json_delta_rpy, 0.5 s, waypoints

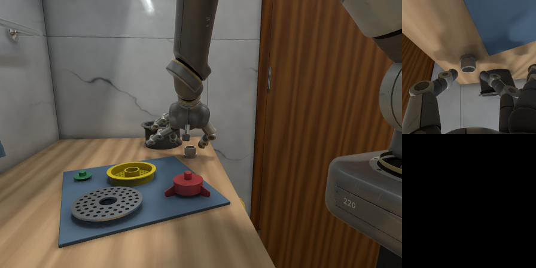R 218 -557 51, -20 -59 -78, 90 -42 9, 50, tips 0 -38 176, 30 124 157, 0 35 178, -30 124 157. Base. Camera 463 189 262, -34 -91 -23, -94 35 0

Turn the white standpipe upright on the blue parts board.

{"arm": {"position": {"x": 0.4, "y": -0.1, "z": -21.5}, "rotation": {"roll": 0.0, "pitch": 0.0, "yaw": 0.4}, "thumb": {"thumb_x": 0.0, "thumb_y": -0.1, "thumb_z": -0.1}, "index": {"index_x": 0.0, "index_y": 0.5, "index_z": -0.3}, "middle": {"middle_x": 0.0, "middle_y": 0.1, "middle_z": -0.1}, "ring": {"ring_x": 0.0, "ring_y": 0.3, "ring_z": -0.3}}}
